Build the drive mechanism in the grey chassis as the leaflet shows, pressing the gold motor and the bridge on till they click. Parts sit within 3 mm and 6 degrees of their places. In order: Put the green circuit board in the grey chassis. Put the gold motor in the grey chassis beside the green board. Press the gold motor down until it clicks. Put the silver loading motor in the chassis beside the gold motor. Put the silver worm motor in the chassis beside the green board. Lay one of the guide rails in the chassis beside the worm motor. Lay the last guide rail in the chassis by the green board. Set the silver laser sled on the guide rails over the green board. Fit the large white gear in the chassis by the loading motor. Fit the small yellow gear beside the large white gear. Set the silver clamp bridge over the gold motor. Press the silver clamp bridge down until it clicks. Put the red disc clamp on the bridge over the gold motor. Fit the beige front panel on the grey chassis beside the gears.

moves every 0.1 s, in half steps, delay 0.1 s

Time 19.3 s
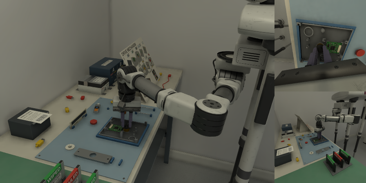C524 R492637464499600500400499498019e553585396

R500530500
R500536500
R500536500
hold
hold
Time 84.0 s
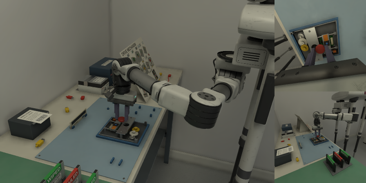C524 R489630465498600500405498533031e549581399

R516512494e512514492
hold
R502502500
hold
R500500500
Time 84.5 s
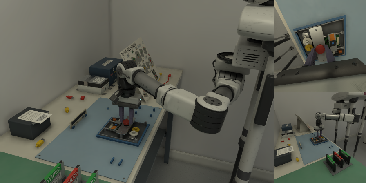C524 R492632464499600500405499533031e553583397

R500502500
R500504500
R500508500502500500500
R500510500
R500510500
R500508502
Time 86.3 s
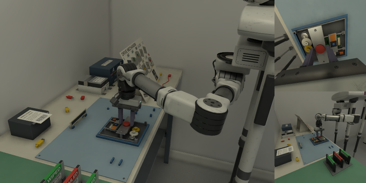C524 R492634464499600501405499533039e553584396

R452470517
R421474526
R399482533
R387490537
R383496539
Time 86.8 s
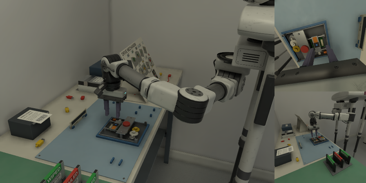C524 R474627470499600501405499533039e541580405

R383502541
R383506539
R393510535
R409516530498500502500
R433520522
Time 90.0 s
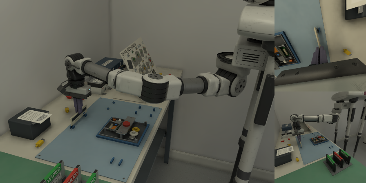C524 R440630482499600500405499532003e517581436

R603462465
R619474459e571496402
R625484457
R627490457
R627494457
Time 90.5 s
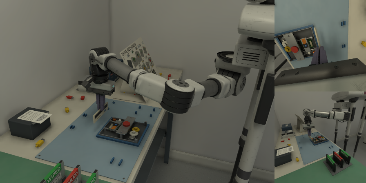C524 R468622472498600500405498532003e532577413

R627500457
R627506457
R617514461
R601524467
R575530476
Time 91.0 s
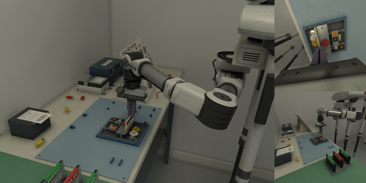C524 R500624461498600500405498532003e557578395

R542530487
R518522494
hold
hold
hold
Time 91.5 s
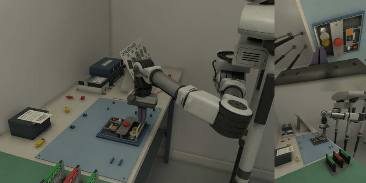C524 R508629459499600500405499532003e567582390

R498502500502500502500
R498506500502500504500
R500512500
R500516500
R500516500
R500516500
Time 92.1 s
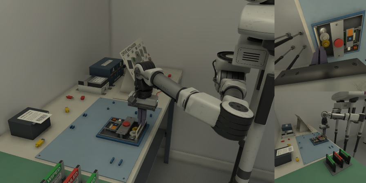C524 R508631458497600501405497532003e568584390

R500516500
R500514500
R500512500
R500510500
R500506500
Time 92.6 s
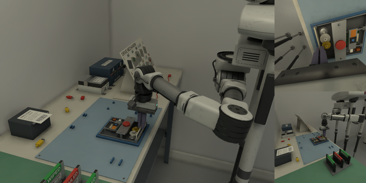C524 R508635458497600501405497532003e568586389

hold
hold
R500502500500500500521
hold
hold
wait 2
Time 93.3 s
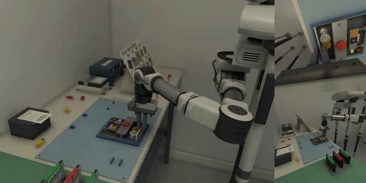C524 R508636458497600500405497532019e568586389

hold
R500494500
R500480500
R500460500
R502438498e496478504
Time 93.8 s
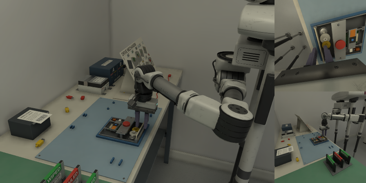C524 R508633458497600501405497532024e568585389

R512422494500500498500e506458502
R524408491e528420501
R536410487e542422499
R540424485500500498500e544442499
R536446487e544454499
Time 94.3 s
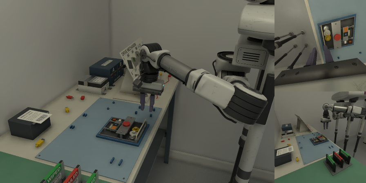C524 R514612457498600500405498532024e573571389

R526466491e538456503
R516482494e526472503
hold
hold
R500500500
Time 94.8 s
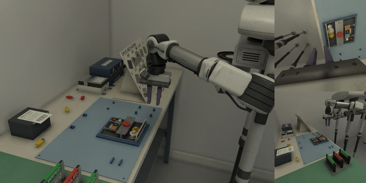C524 R519605455499600500405499532024e581562390

hold
hold
hold
hold
hold
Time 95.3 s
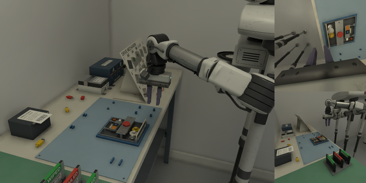C524 R519605455499600501405499532024e581562390

hold
hold
hold
hold
hold
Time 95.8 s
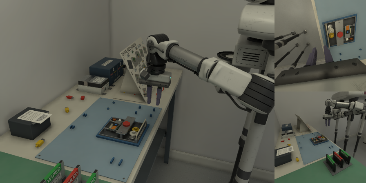C524 R519605455499600501405499532024e581562390

done
